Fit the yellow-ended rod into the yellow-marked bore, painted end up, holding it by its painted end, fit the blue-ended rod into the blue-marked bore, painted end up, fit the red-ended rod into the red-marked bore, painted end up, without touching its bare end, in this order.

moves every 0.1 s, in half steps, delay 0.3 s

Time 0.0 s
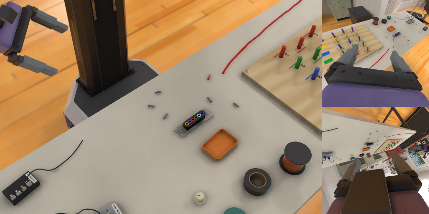C552 R448647411577563511514467593094e360642469 L582644489497550413400501504094e577626620

hold
R501502498
R501506494499504506500
R501514483501508513500
R502524470502514525500
R506536455503520534500e505454463
R510544441501526544500e510438450
R515552428496532550500e520430439
R524556419491536553500e533430427
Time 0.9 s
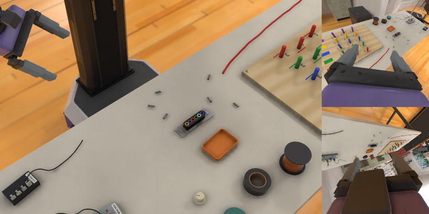C552 R448649408571569508521468592094e361640468 L582644489497550413400501504094e577626620

R538560412483540554500e551434415
R558562410478540551500
R581566413472540545500
R607570422465536535500e606462400 Le498500499
R636574436461530525500e621484401
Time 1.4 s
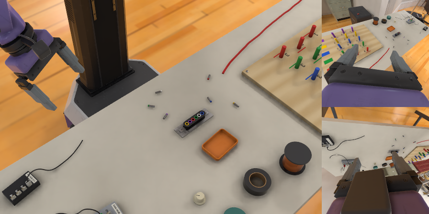C552 R453662391539591488554487583094e368624451 L581644489497550413400501504094e577626620

R666582462460522511500e635508408
R693584491461514499500e645530421 Le500496500
R707576519462508488500e649544437
R714562544465502481500e650556453
R715548568468498473500e645564471
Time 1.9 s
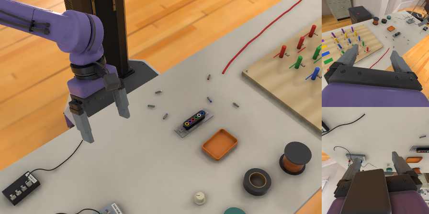C552 R481677379518590461570517570094e393620431 L582644489497550414400501504094e577625620

R708538589473494467500e638574487
R694530605479494463500e627578502
R675524614484494461500e614576514
R654516614491496461500e597570522
R630510608494496463500e582562527
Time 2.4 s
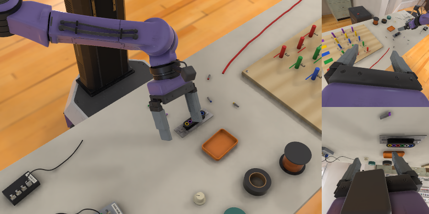C552 R519687389530577444572520566094e417630425 L582644489497550414400501504094e577625620

R603504594499498467500e565552526
R578500577501498472500e549542523
R553498555502498481500e532530518
R530498532
hold
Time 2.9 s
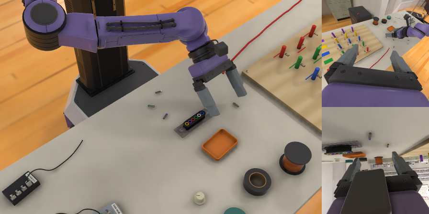C552 R549690412550564441574504567094e439645429 L582644489497550414400501504094e577625620

R503500503499500497500
hold
hold
hold
R500502500500500500460
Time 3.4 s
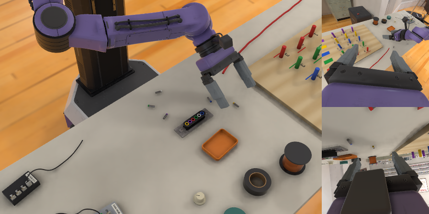C552 R552690416553562442574500567094e442647431 L582644489497550413400501504094e577625620

R500504500500500500460
R500508500500500500460
R500514500500500500468
R500524500
R500534500
R500532500
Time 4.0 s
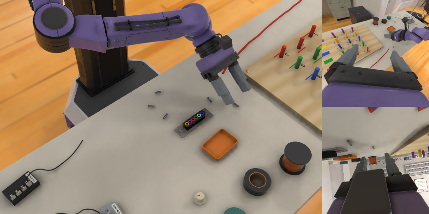C552 R553691416553562442574500567030e442648431 L582644489497550413400501504094e577625620

R500524500
hold
hold
hold
hold
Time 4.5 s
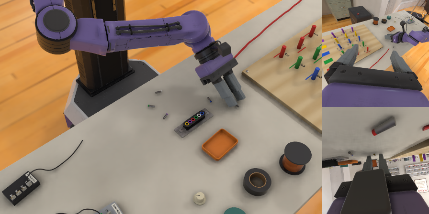C552 R553696416553562442574500567022e442650432 L582644489497550413400501504094e577625620

R500502500500500500478
hold
R500504500
hold
hold
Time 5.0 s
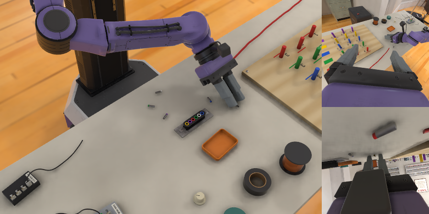C552 R552696416553561441574500567004e442650432 L582644489497550413400501504094e577625620

hold
R500490500
R498478499501498503500
R497464497495490511500
R489458495488480523500
R468454488484474532500
R446456479484470537500
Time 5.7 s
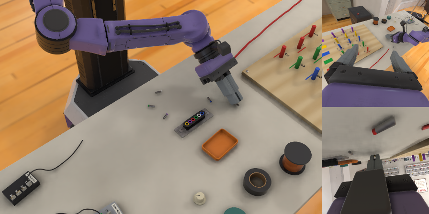C552 R552694416553562442573502568004e442648431 L582644489497550414400501504094e577625620

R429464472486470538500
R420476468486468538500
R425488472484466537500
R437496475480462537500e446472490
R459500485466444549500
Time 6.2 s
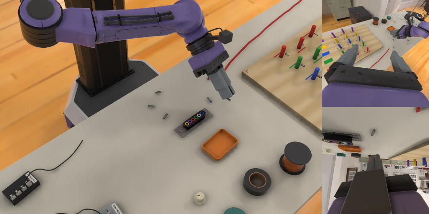C552 R542686412549568445555525580004e434638426 L582644489497550413400501504094e577625620

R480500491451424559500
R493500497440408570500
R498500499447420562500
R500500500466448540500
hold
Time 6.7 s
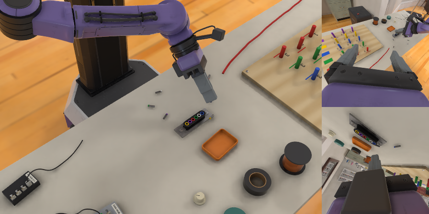C552 R534685409547571447513554583000e427632425 L582644489497550413400501504094e577625620

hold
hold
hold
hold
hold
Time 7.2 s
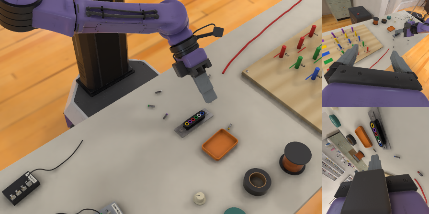C552 R534685409547571447476568569000e428626424 L582644489497550413400501504094e577625620

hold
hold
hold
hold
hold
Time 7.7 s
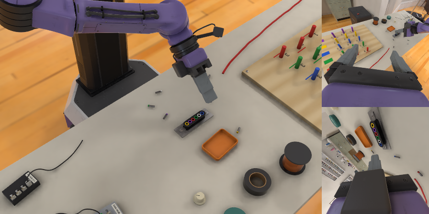C552 R534685409547571447476568569000e428626424 L582644489497550413400501504094e577625620

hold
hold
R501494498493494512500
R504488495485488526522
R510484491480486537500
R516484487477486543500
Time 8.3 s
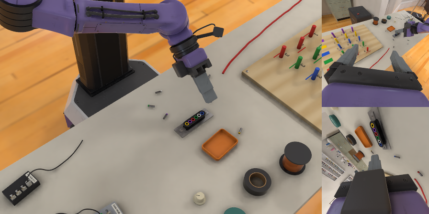C552 R534685409547571447476568569000e428626424 L582644489497550413400501504094e577625620

R522486479479488543500
R524490473479488543500
R529494469481488544500
R532498466483488545500
R535504465484488548500
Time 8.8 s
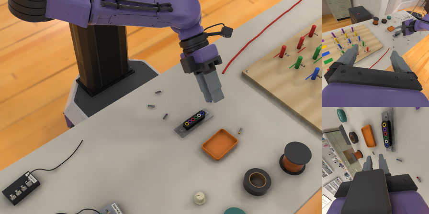C552 R537683406533573441452567556022e441618426 L582644489497550413400501504094e577625620

R537508464487488546500
R536514466488488547500
R536520466490488548500
R533524468491488546500
R529528473493488547500
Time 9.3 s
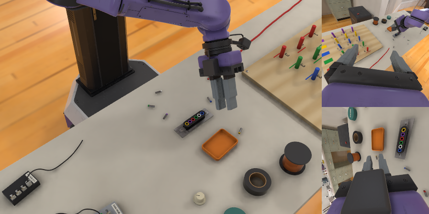C552 R544684399514574434428553544022e458615433 L582644489497550414400501504094e577625620

R522528479494484545500
R515530485496482546500
R511526489498480545500
R507524494501478544500
R503520497502480536500
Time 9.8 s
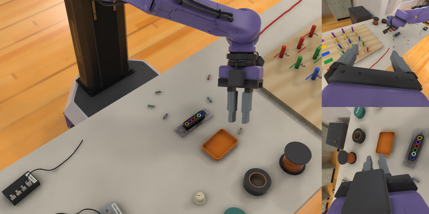C552 R550689393496572431410527534022e475622444 L582644489497550414400501504094e577625620

R501514498502482527500
R500510500502488516500
R500506500501494509500
hold
hold
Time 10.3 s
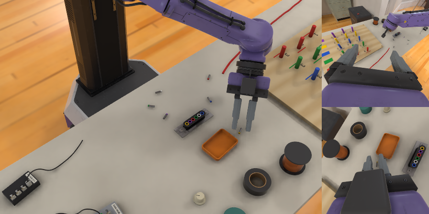C552 R551693392486570430402502521022e482628452 L582644489497550414400501504094e577625620

hold
hold
R498502499500500500494
hold
R500504500
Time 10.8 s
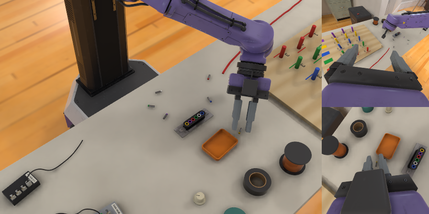C552 R551694392486570430402500520022e482629453 L582644489497550413400501504094e577625620

R500504500
R500508500
R500514500
R500516500
R500514500
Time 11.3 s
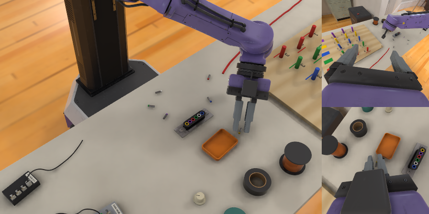C552 R551694392486570430402500520016e482629453 L582644489497550413400501504094e577625620

hold
R500504500
R500502500
R500502500500500500484
hold
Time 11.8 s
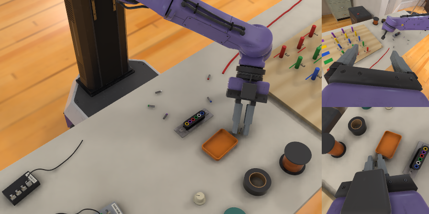C552 R551697392486570430402500520016e483631454 L582644489497550413400501504094e577625620

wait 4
R500496500
R500488500500502500500
R494476504501512498500
R488466512502522496500
R470462530503530497500
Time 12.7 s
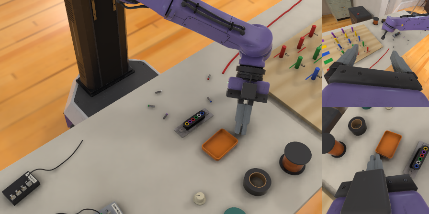C552 R551696392485570430402500520004e483631454 L582644489497550413400501504094e577625620

R452464551504536500500
R431470570506538502500
R418480585505540504500e465440461
R409492591503540503500
R408502593502540505500
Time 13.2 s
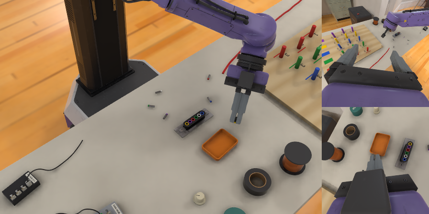C552 R546690397476571434407501536004e483626453 L582644489497550413400501504094e577625620

R415512586500540504500
R426520577500540504500
R439528561498538504500
R454532548497536503500
R470532530497530501500
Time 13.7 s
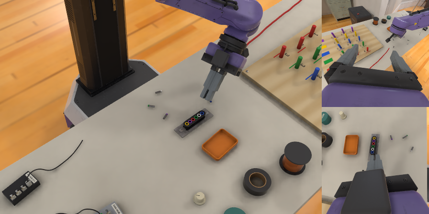C552 R528690416456571445421499561004e476615445 L582644489497550413400501504094e577626620

R484526517496524500500
R492520508
R497514503498508499500
hold
R500504500500500500518
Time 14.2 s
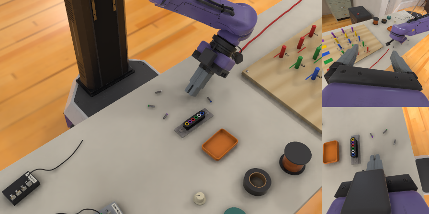C552 R521696423445569453435500576004e477619446 L582644489497550414400501504094e577626620

R500502500500500500500
hold
hold
hold
hold
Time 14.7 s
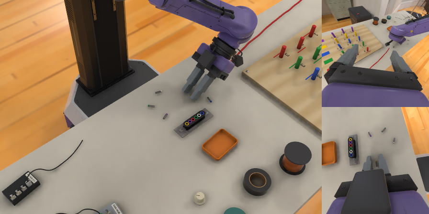C552 R521697423445569454436500577022e477620447 L582644489497550413400501504094e577626620

R500492500
R500486500503500499500
R500484500512500488500
R499488502521500476500
R500490500528500466500
R502490501529500462500
R502492501532500461500
R504492502533500460500
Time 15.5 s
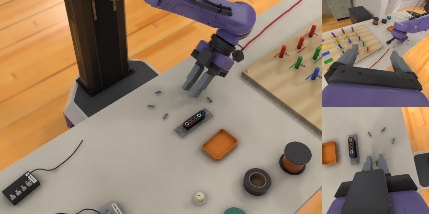C552 R521694423452578460436500577022e471617441 L582644489497550413400501504094e577626620

R504494502533500460500
R504494502533502460500
R503496503534502462500e415534464
R505496504534500462500
R505498504534500462500
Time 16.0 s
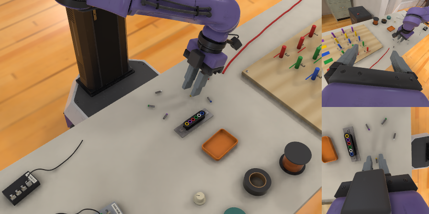C552 R522693423477595480436500577022e454618430 L582644489497550413400501504094e577626620

R506496502532500461500
R505498504532500461500
R505498504533500460500
R505498504533500460500
R506498502533500460500
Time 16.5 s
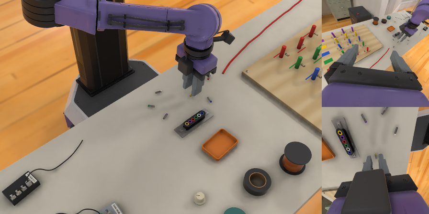C552 R523692424501600501436500577022e441625426 L582644489497550413400501504094e577626620

R504500502534500462500
R503500503534500462500
R503500503532500461500
R503502503533502460500
R504502502533502460500
